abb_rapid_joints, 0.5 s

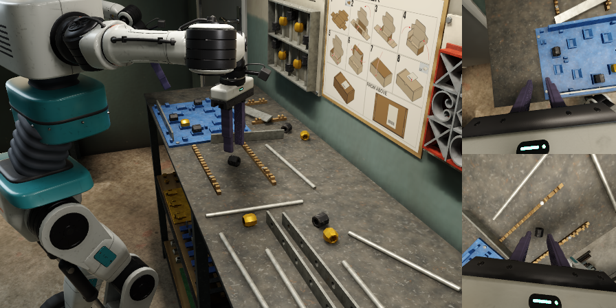R joints 113 78 -123 125 -92 79 120, 349 -345 64, 0 0 -100, -96 -27 0, 42. L joints 99 52 -107 116 -105 62 43, 493 181 83, 34 -15 -93, -42 -91 0, 36. Torso joints 331. Base. Camera -365 -1151 552, 59 68 -43, 75 -67 -2
T_ROB_R: MoveAbsJ [113.5,78.0,-122.7,124.6,-91.5,79.4,119.6], vmax, fine, tool0;
T_ROB_R: g_MoveTo 42.4;
T_ROB_L: MoveAbsJ [98.8,52.0,-106.8,115.8,-104.5,62.2,43.1], vmax, fine, tool0;
T_ROB_L: g_MoveTo 35.6;
Set_torso [331.5];
Set_base [0.0,0.0,0.0];

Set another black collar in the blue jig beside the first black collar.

T_ROB_R: MoveAbsJ [107.4,76.3,-124.9,123.3,-96.9,73.0,121.5], vmax, fine, tool0;
